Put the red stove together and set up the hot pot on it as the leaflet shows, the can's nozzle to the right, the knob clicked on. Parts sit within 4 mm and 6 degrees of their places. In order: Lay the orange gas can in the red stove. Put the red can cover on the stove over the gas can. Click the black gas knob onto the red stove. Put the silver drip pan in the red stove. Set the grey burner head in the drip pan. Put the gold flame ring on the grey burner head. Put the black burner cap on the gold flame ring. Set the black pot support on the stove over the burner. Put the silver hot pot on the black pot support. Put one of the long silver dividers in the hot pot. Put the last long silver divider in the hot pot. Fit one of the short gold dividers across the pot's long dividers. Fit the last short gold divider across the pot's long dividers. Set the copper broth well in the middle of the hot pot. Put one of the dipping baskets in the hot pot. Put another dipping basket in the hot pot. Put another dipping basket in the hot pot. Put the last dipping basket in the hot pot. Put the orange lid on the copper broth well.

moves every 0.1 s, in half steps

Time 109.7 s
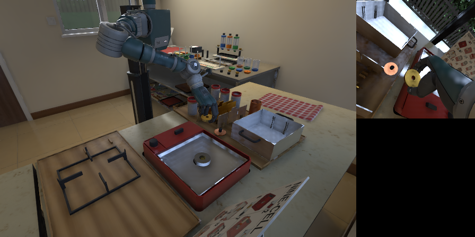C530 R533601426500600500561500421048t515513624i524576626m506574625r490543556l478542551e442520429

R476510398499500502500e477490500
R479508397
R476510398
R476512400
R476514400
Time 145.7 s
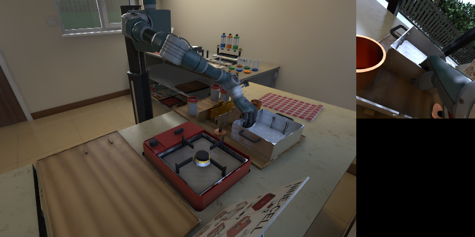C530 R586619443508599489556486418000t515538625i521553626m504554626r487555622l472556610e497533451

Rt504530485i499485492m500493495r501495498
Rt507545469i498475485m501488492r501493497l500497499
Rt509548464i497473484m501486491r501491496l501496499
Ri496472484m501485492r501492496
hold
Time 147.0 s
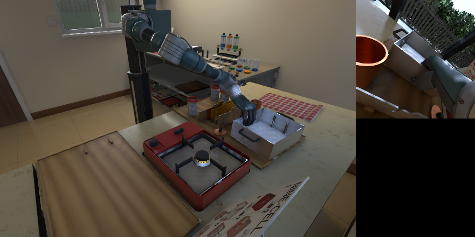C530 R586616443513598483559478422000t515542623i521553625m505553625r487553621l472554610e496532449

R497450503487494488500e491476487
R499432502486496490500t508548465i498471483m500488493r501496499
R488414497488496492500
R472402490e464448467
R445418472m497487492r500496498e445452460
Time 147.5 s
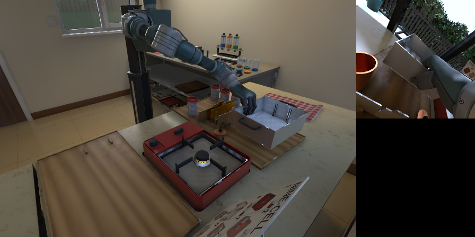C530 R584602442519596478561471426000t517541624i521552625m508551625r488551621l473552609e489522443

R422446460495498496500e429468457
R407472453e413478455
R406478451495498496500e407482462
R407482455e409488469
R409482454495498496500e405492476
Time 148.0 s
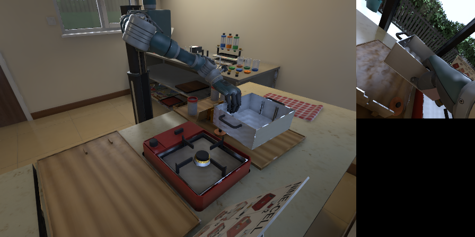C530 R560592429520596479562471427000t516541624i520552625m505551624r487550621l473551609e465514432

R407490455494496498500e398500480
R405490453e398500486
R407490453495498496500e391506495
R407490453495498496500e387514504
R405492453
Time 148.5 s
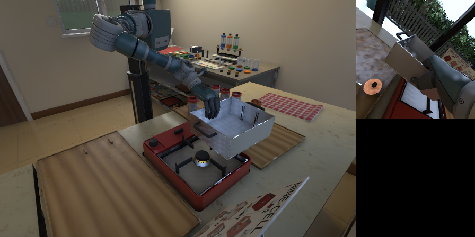C530 R535591416520596480564472429000t517540624i520552625m505551624r487550621l473551609e436515429

R407490453493498496500
R408494456495496496500
R414498457
R430502468
R450504478490500497500
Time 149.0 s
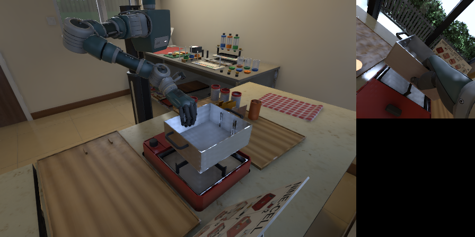C530 R512593404521596481565472430000t517541624i520553625m505551624r487550621l473551608e411516435

R476500489
Rt506548465i498471482m500488493r501498500l500499500
hold
R499490504493498496500
R497490503491498493500i497472483m497486491r500496499
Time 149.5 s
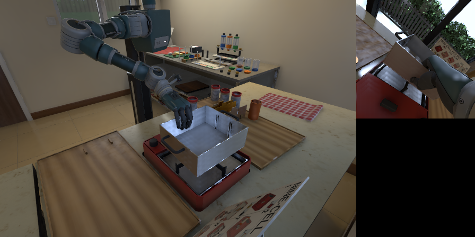C530 R510594402521596479566470431000t517540624i521552625m509551625r488550622l472552609e409517436

hold
hold
R499504498494498500500m501489493r501495498l501498499
R500520494493494502500
R499530496
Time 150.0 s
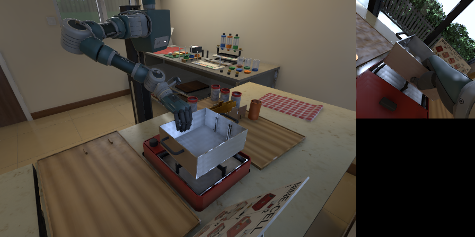C530 R509597401520596479568470433000t517540624i521552625m502550624r488549622l473551609e410517435

R498528499492498498500
R497514503
hold
hold
hold
R499498502
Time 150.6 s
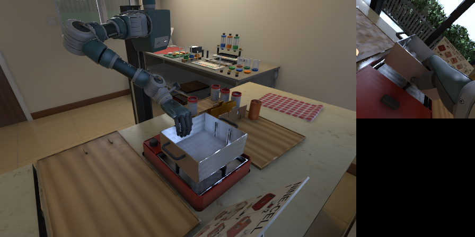C530 R509601401520595477569470434000t517541624i521552625m502551624r488549622l473551609e412518435

R499498504495498496500t505548465l500499500
R499498504
hold
hold
R498502501502500501500t500528487i498484493m502494497r500497499
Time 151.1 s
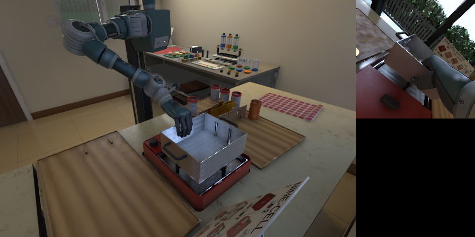C530 R509601401521595477569469435000t516541624i521552625m502551624r488550622l472552609e412518435

R498500501t500499500i500499500m500499500r500499500l501500500
Ri501501500m500501500r500501500l500501500
R495498503t501498500i501501500m499501500r500502500l500502500
R497480503t500499499i500502499m500502499r500503499l500503500
R499458504t500498499i500502499m500502499r500503500l500503500
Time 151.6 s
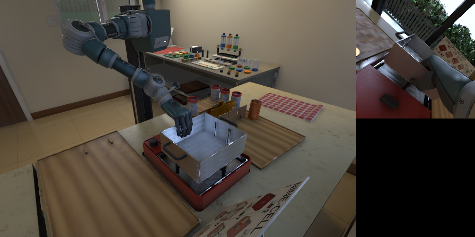C530 R509601401520596479569471434001t517538624i521555626m502553625r487552622l472553609e411518435

R499436504t499492500i500508500m500509500r501509499l500509500
R499428502t499489500i500511500m501512501r501509499l500512500
R501436502t499492501r500510499l500510500
R501452502i500504501r500507500l500507500
R499474502m501501500
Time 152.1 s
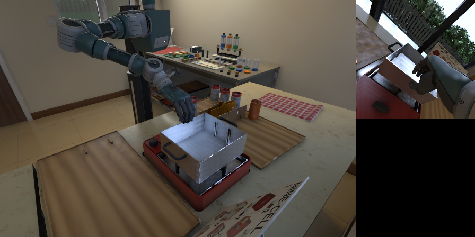C530 R509585401521595478569470434023t515528624i521566625m503565625r488564621l472566609e405516438

R499490502t500501500i500499500m501500500
hold
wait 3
Rt499499501i500502501
Rt499490502i500512503m500507502r500496498l500499500
Rt499476502i501524502m501520503r501482485l503487495
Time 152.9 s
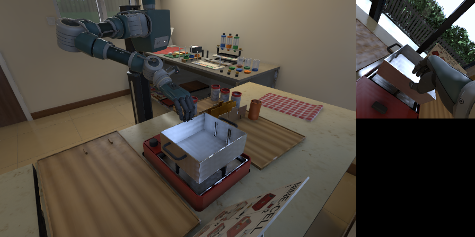C530 R509583401521595478569470434026t515526625i521568626m504566625r488565621l472568609e404516438

Rt500466499i502534499m502533501r502473463l507474479
Rt501469497i502528497m502534499r502480453l507472461
Ri502518496m502523497l504486460
Rt500491498m501511498
Rr500500495l499501487
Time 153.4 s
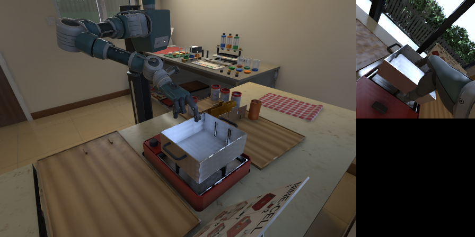C530 R509583401521595478569470434096t515489623i524603625m506606625r490539571l479539565e404516438

Ri500503499l500500495
Rr500501496l500499497
R506488508500502500500t500505501i500497500m500494500
R516468517t500510501i500490500m500489500l500500499
R534464534503504503500t500511501i500489500m500488500r500500499
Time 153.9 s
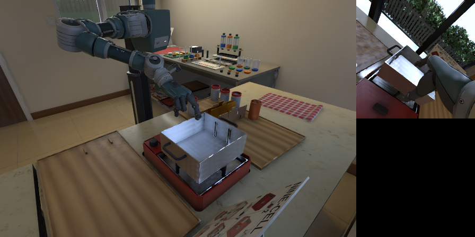C530 R511581402520595478569470434092t515493624i523598627m506601625r490540567l479539560e405516438

R557480555507506504500t500513500m500488500
R574498570509506507500t500512500i500493499m500488500
R577512573509508507500t500512500i500489500m500488500
R575518573509508507500t500513500i500488500m500488500
R575524573509508507500t500512500i500488500m500488500
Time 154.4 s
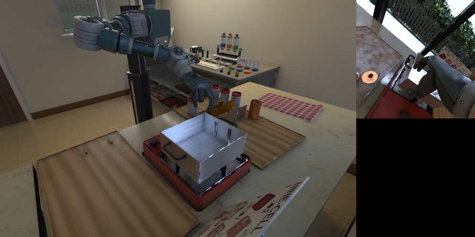C530 R529581419514598485566479428056t515511624i523582626m506582625r490540566l479539560e426515430

R573526572509508507500t500510500i500488500m500488500
R573528572509506507500t500509500i500488500m500488500
R573528572507506504500t500509500i500488500m500488500
R573530572507508504500t500510500m500495500e622482511
R573528572509508507500t500509500i500494500m500494500e623476520
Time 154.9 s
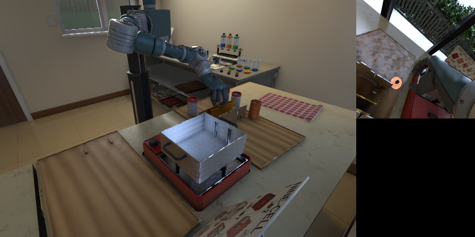C530 R548589438508599492561489422024t515526624i523565626m506565625r490540566l479539560e457516430

R576526571509508507500t501504499i500496499m500496499e614498530
R571532572509508507500t502520493i499488496m499487495r500500498l500500498
R570528569507506504500t500502500i500499500m500499500r500500499l501500500
R562524561507506504500t501511497i499495499m500495498r500500498l500500499
R549518549505504504500t499491503i501505502m500505502r500500501l500500501e559516533
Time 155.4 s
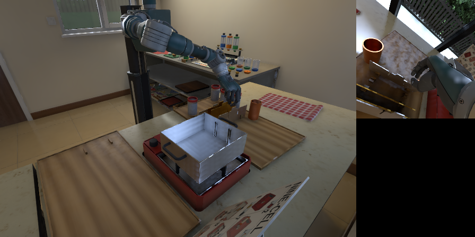C530 R567597456502600500557499418005t516538622i523558624m506558624r490540565l479539559e484519439

R531512531503502503500t499494502m500503501e537510523
R512504516m500504502e518504511
R501500504
hold
hold
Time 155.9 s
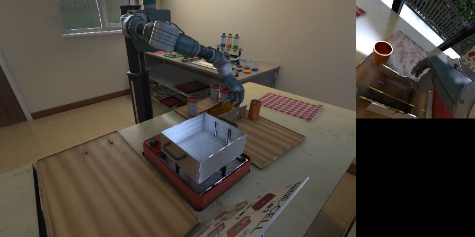C530 R571598460500600501556501417014t515532624i524561625m506561625r490540566l478539559e489520442

hold
R500514500499500502500
R501530498501500502500
R500536500501500502500
R499530502
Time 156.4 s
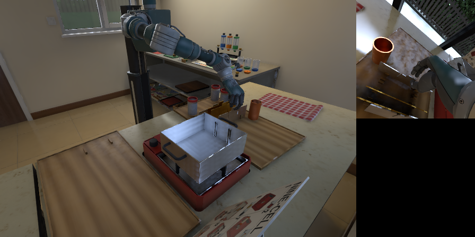C530 R571604460499600502556502417014t515532624i524561625m506561625r490540566l478539559e489523443

R498518501
hold
hold
Rt500504500i500498500m500497500
Rt500506500i500496500m500495500
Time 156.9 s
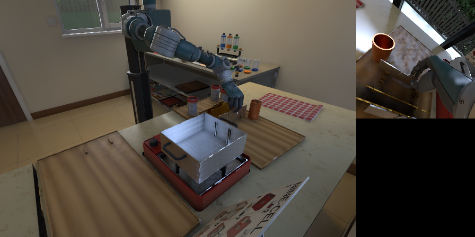C530 R571606459499600502556502417012t515534625i524560625m506560625r490540566l478539559e489525443

Ri500495500m500495500
Rt500505500i500495500m500495500
Rt500505500i500495500m500495500
Rt500505500i500495500m500495500
Rt500501500i500499500m500499500
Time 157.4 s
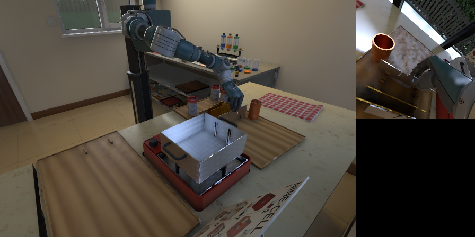C530 R571606459499600502556502417000t515539625i524554626m506554626r490540566l478539559e489525443

Rt503521490i497491495m499491494r500501498l501500499
Rt506540476i495482490m498482488r500500497l501500497
Rt509549462i494475485m498475482
Rt509547465r500500497
Rr500500497l501500498
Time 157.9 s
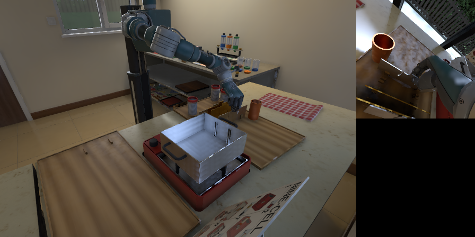C530 R571606459499600502556502417000t515543623i523553625m506553625r490540563l479539557e489525443

Ri494474485l501500498
Rm498475482r500500497l500500498
R499494504r500500497l500500498
R499478504
R501460502r500501497l500501498e497472495
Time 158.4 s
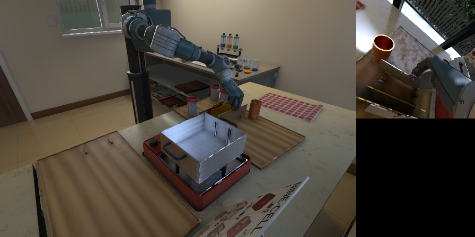C530 R571604460499600502556502417000t515543623i523553625m506553625r491540559l479539554e489524443

R501446502
R499440502
R499444502r499501499l500501499
R499454502
R499476504
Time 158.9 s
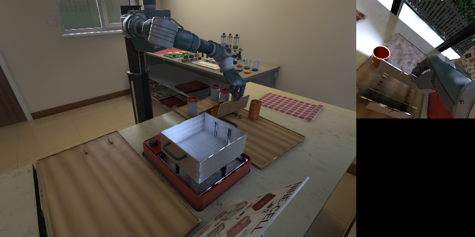C530 R571591460499600502556502417000t515543623i523553625m506553625r490541557l478541552e488517441

R499490502m498475483r500502499l500501499
hold
hold
R499468502
R499436502
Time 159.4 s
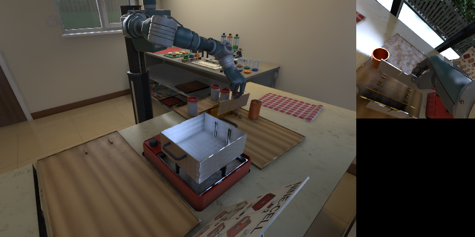C530 R571586459499600502556502417000t515543623i523553625m506553625r490543556l478542551e487515441

R499408502e489452495
R497396497e483444493
R487400473e468450487
R471420448498498499500e446464477
R457452422e428482469
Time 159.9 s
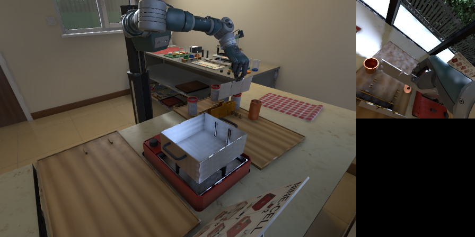C530 R567563451499600501557501418000t515543623i523553625m506553625r490543556l478542551e479503438

R449478409499498498500e418500467
R446492402499498498500e417506471
R448494403499498498500e419504477
R448494404496498499500
R448490404496498499500
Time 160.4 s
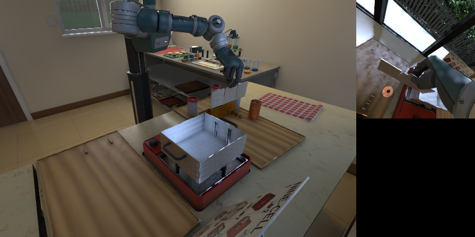C530 R553561425501600499558499419000t515543623i523553625m506553625r490543556l478542551e458504431

R448492404497498497500t508546466i494475485
R448494404e438510493
R448494404499498498500e443504497
R448492404497498497500
R446494404497498497500
